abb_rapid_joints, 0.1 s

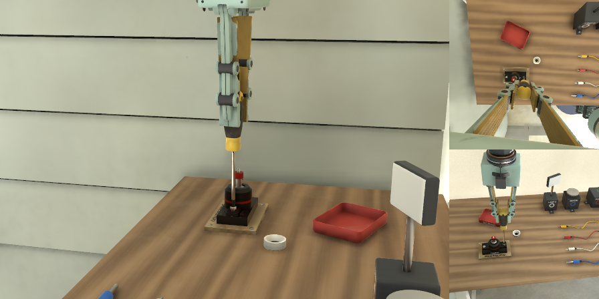R joints 33 35 99 1 46 -116, 688 -427 1059, 1 1 -100, -99 13 -1, 30. Torso joints 161. Camera -237 -620 1234, 94 21 -25, 22 -98 0
MoveAbsJ [33.2,35.5,98.6,0.6,45.8,-115.9], vmax, fine, tool0;
g_MoveTo 30.3;
Set_torso [160.6];

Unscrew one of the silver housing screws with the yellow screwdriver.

MoveAbsJ [33.0,35.0,97.8,0.1,47.4,-109.8], vmax, fine, tool0;
g_MoveTo 21.2;
